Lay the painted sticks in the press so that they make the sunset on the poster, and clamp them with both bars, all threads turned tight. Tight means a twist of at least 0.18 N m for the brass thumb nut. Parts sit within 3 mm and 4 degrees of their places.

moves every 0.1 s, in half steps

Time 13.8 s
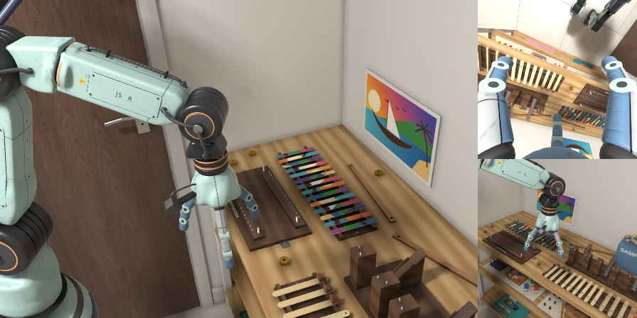C532 R472648422501600500484500599142t500418647i571541647m429541647e390560434

hold
B503501501
B512504503
B524507506
B536511509
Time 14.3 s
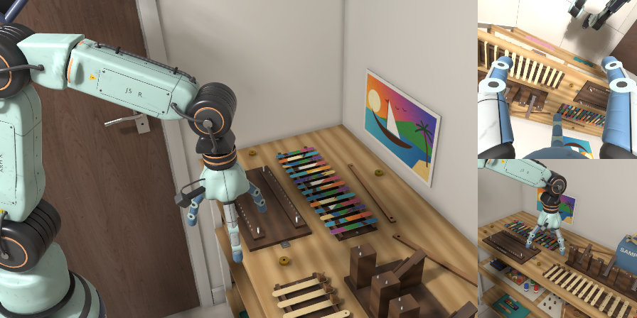C532 R478648426501600500483500598142t500418647i571541647m429541647e394560436

B545514512
B553516514
B558517515
B561519516
B561519516
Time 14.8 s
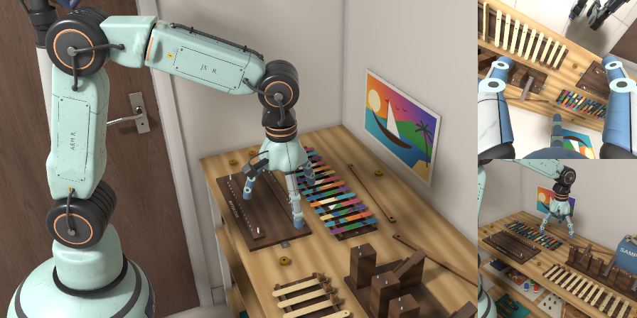C532 R507648447501600500477500597142t500418647i571541647m429541647e421560451

B558518515
B552516513
B545514512
B538512510
B527508507
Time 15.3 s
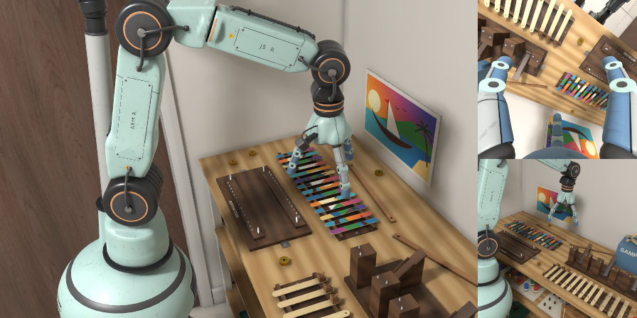C532 R529648465500600500473500596142t500418647i571541647m429541647e446560467

B515504504
hold
hold
hold
hold
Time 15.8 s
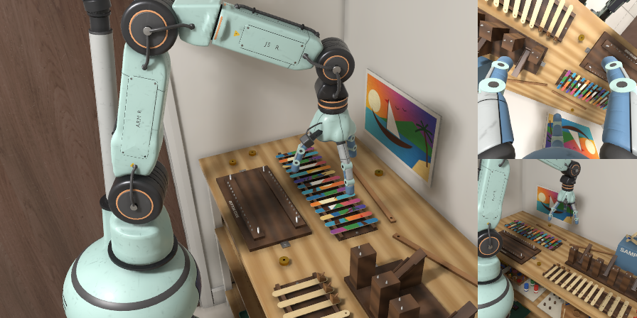C532 R532648467501600500472500596142t500418647i571541647m429541647e449560469

hold
hold
hold
R500504500
R500516500e500516500
R500532500e500534500
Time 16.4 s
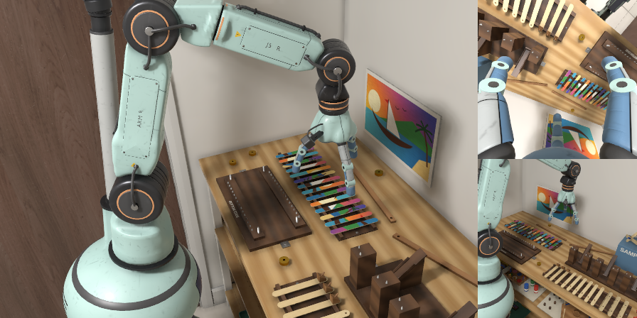C532 R532650467501600500472500596142t500418647i571541647m429541647e450561469

R497542500e500544500
R498540499e500542500
R502534501e499540502
R502520501e499526502
hold
